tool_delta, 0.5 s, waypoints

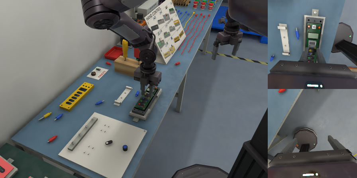R 446 558 956, 0 100 0, 94 0 33, 110. L 54 646 768, 0 100 0, 90 0 -43, 28. Base. Camera 1493, -1 63 78, 100 1 0

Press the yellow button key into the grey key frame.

R500500500500500500500 L501499510500500500473 B500500500
